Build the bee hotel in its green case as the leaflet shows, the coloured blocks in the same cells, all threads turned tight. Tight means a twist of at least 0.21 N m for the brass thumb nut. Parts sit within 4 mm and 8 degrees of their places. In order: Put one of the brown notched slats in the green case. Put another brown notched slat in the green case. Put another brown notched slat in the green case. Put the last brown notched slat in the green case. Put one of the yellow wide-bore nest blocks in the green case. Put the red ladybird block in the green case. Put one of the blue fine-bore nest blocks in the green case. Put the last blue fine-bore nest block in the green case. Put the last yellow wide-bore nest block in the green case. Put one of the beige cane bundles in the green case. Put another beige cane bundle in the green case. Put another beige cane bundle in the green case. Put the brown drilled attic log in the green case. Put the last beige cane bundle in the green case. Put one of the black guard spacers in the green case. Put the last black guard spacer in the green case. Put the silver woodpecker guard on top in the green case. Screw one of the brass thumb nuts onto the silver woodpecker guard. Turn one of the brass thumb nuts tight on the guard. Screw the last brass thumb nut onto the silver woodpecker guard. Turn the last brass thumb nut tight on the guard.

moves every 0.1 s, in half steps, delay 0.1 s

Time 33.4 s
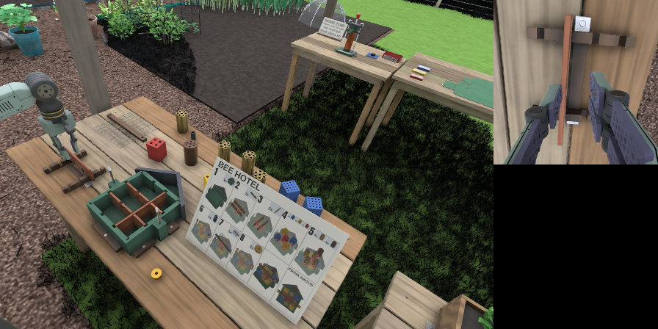C542 R353675441500600499441499419028e298631372

R494510520
hold
hold
hold
R503518501501500502500
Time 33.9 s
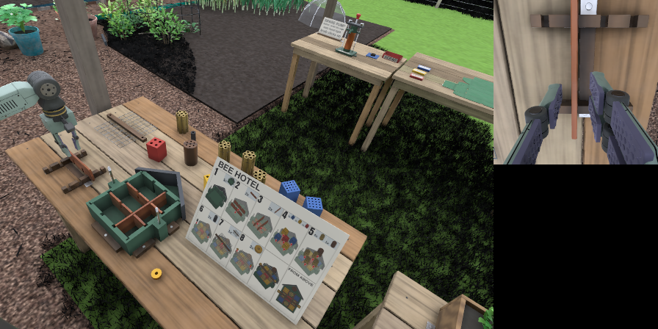C542 R352676444500600500438500422028e299632373

R504538499501502502500
R504552499
R500554500
R500546500
R500532500
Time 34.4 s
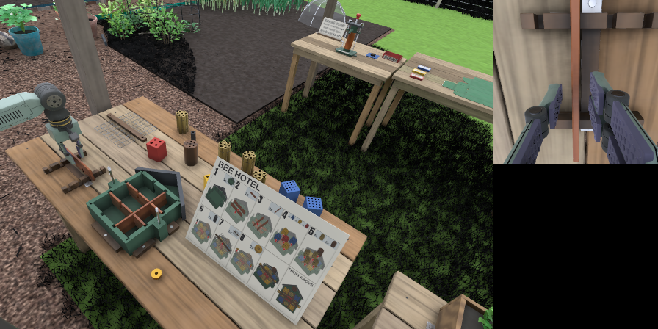C542 R353686443499600500437500422028e297636373

R500518500
R500506500
hold
hold
R500500500500500500472
hold
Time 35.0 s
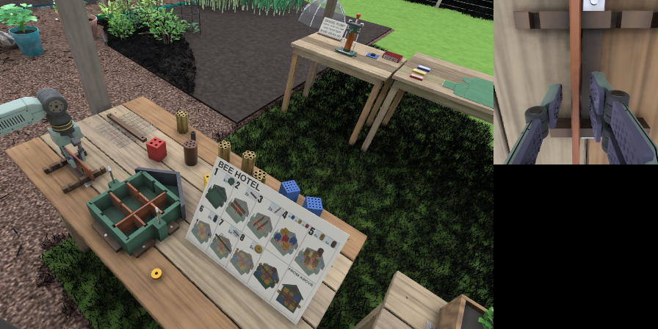C542 R353690444499600500437500422028e297638373

R500500500
hold
hold
hold
hold
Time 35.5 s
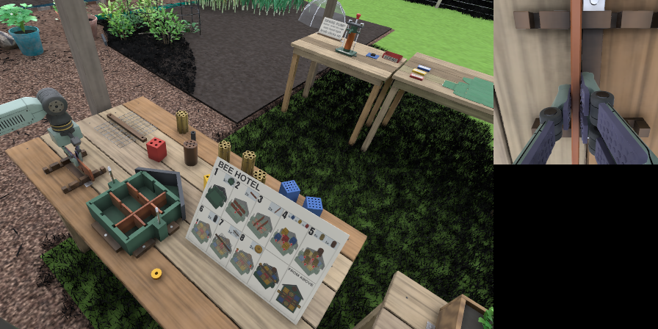C542 R353690444499600500437500422007e297638373

hold
R500482500
R502450499
R512416492500492500500
R532394479500478500500
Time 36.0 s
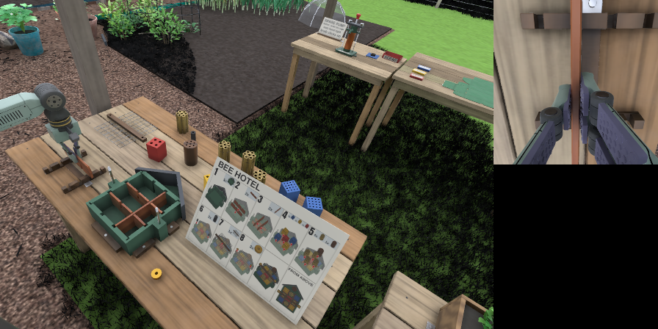C542 R354680443500600500439500421007e298634373

R555392464500462500500
R576402448500446500500
R591418438500436500500
R599430432499430498500
R606440428499426498500e544454509
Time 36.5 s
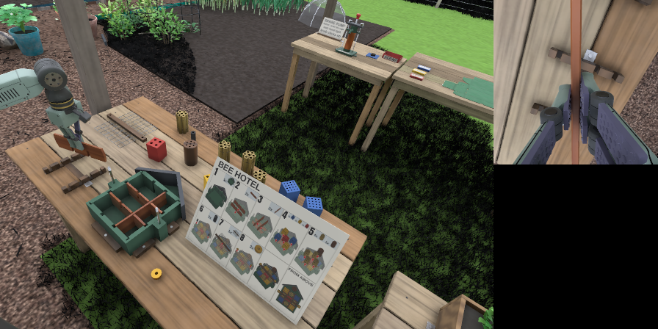C542 R371658431499600501476501403007e304620372

R607450427499424498500e547472520
R609462426499422498500e552484528
R612472423499418498500e558490534
R609494426499420498500e560502540
R606522428499422498500e561518546
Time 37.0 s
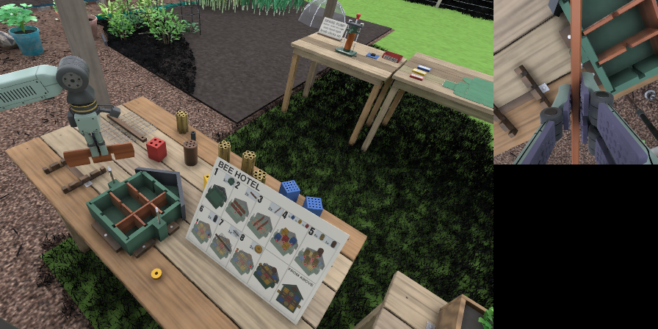C542 R402648410499600501550501413007e321612379

R590558440499434498500e549522537
R567590456499452498500e534540537
R537596476500472500500e514556536
R517584489499486498500e502554528
R505552497e496530512
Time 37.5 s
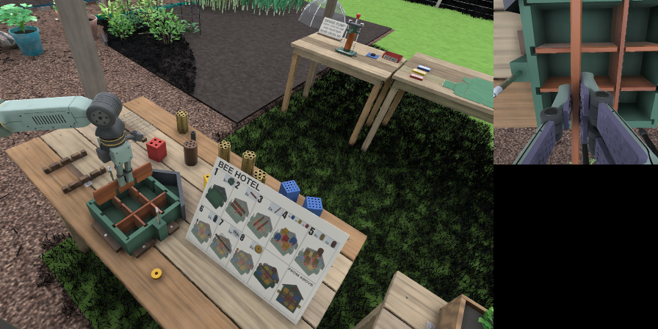C542 R416665400499600500577501437007e329619387

R499524498e495512503
Re498502501
hold
hold
R500506500
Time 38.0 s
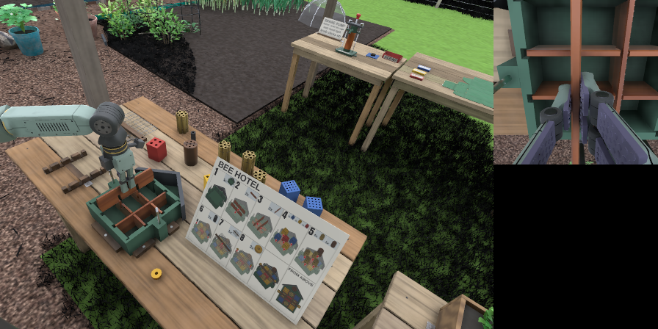C542 R416670400500600500578500438007e328623389

R500512500500498500500
R500520500
R500526500
R500532500
R500536500
